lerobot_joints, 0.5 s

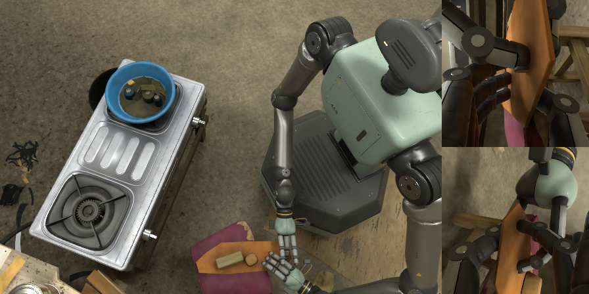R joints 9 8 -69 79 -4 -10 11, 366 246 276, 35 83 -42, 17 39 91, 0, tips 0 -9 144, 23 87 141, 0 8 146, -23 78 145. L joints 7 49 -55 65 -7 59 26, 432 240 272, 44 -89 -13, -6 12 -99, 0, tips 0 5 143, 23 -11 146, 0 -11 146, -23 -10 145. Torso joints 319. Camera 665 235 1703, -17 -32 -93, -91 42 2
{"right_j1.pos": 9.4, "right_j2.pos": 7.9, "right_j3.pos": -68.6, "right_j4.pos": 79.2, "right_j5.pos": -3.5, "right_j6.pos": -10.3, "right_j7.pos": 11.4, "right_grip.pos": 0, "right_thumb_x.pos": 0.0, "right_thumb_y.pos": -9.1, "right_thumb_z.pos": 143.9, "right_index_x.pos": 23.0, "right_index_y.pos": 87.0, "right_index_z.pos": 141.3, "right_middle_x.pos": 0.0, "right_middle_y.pos": 8.1, "right_middle_z.pos": 145.7, "right_ring_x.pos": -23.0, "right_ring_y.pos": 78.0, "right_ring_z.pos": 145.2, "left_j1.pos": 7.2, "left_j2.pos": 49.2, "left_j3.pos": -55.1, "left_j4.pos": 64.9, "left_j5.pos": -6.9, "left_j6.pos": 58.6, "left_j7.pos": 26.2, "left_grip.pos": 0, "left_thumb_x.pos": 0.0, "left_thumb_y.pos": 4.9, "left_thumb_z.pos": 143.0, "left_index_x.pos": 23.0, "left_index_y.pos": -10.8, "left_index_z.pos": 145.8, "left_middle_x.pos": 0.0, "left_middle_y.pos": -10.6, "left_middle_z.pos": 145.6, "left_ring_x.pos": -23.0, "left_ring_y.pos": -10.4, "left_ring_z.pos": 145.5, "t1.pos": 319.4}

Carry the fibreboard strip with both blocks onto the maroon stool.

{"right_j1.pos": 9.4, "right_j2.pos": 7.8, "right_j3.pos": -68.7, "right_j4.pos": 79.2, "right_j5.pos": -3.8, "right_j6.pos": -10.6, "right_j7.pos": 11.4, "right_grip.pos": 0, "right_thumb_x.pos": 0.0, "right_thumb_y.pos": 2.3, "right_thumb_z.pos": 138.4, "right_index_x.pos": 23.0, "right_index_y.pos": 87.9, "right_index_z.pos": 140.7, "right_middle_x.pos": 0.0, "right_middle_y.pos": -12.5, "right_middle_z.pos": 135.2, "right_ring_x.pos": -23.0, "right_ring_y.pos": 77.9, "right_ring_z.pos": 145.2, "left_j1.pos": 7.3, "left_j2.pos": 49.1, "left_j3.pos": -55.1, "left_j4.pos": 64.8, "left_j5.pos": -7.0, "left_j6.pos": 58.6, "left_j7.pos": 26.1, "left_grip.pos": 0, "left_thumb_x.pos": 0.0, "left_thumb_y.pos": -17.0, "left_thumb_z.pos": 129.1, "left_index_x.pos": 23.0, "left_index_y.pos": 2.2, "left_index_z.pos": 140.0, "left_middle_x.pos": 0.0, "left_middle_y.pos": 2.2, "left_middle_z.pos": 140.0, "left_ring_x.pos": -23.0, "left_ring_y.pos": -0.1, "left_ring_z.pos": 141.3, "t1.pos": 319.5}
